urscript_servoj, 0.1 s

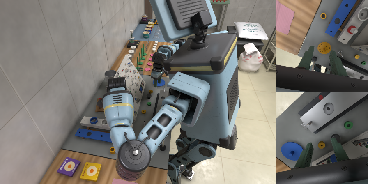R joints 84 37 -80 130 -108 99 -88, 332 -124 125, 1 -1 -100, 4 100 -1, 46. L joints 111 93 -79 143 103 -98 -94, 265 368 258, -1 -2 -100, 58 -82 1, 39. Torso joints 468. Base. Camera -125 807 916, 43 -64 -64, -84 -54 -3
servoj([1.4702, 0.6421, -1.3880, 2.2727, -1.8937, 1.7344, -1.5273]) # right
rq_move(149) # right
servoj([1.9433, 1.6229, -1.3712, 2.4873, 1.7906, -1.7181, -1.6456]) # left
rq_move(164) # left
set_torso([0.468])
set_base([0.000, 0.000, 0.0000])

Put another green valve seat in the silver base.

servoj([1.4393, 0.5091, -1.4432, 2.1525, -1.9673, 1.7012, -1.5004]) # right
servoj([1.9830, 1.7212, -1.3285, 2.4474, 1.8229, -1.7898, -1.7231]) # left
set_base([0.000, 0.000, 0.0002])
